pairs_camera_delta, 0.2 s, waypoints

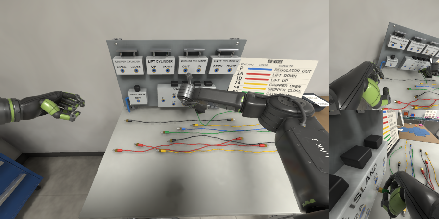R 172 -13 673, -11 30 95, 99 9 9, 0, tips 14 39 104, 18 59 108, 6 45 63, -10 43 56, -22 42 51. L -274 4 393, 78 37 51, 19 64 -75, 15, tips 17 -25 107, 17 -68 108, 6 -44 74, -10 -40 66, -21 -39 60. Base. Camera 1343, 0 -77 -64

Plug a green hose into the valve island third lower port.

R: position x=-4 y=-8 z=+7 rotation rx=+0.6 ry=-0.5 rz=-0.2 thumb thumb_x=+7 thumb_y=+21 thumb_z=-13 index index_x=+5 index_y=-22 index_z=-15 middle middle_x=+0 middle_y=+0 middle_z=+0 ring ring_x=+0 ring_y=+0 ring_z=+0 little little_x=+0 little_y=+0 little_z=+0 | L: position x=+0 y=-1 z=+2 rotation rx=-0.2 ry=+0.0 rz=+0.0 grip=+1 thumb thumb_x=+0 thumb_y=+0 thumb_z=+0 index index_x=-1 index_y=+0 index_z=+0 middle middle_x=+0 middle_y=+0 middle_z=+0 little little_x=+0 little_y=+0 little_z=+0 | base forward=+0 left=+0 turn_left=+0.0
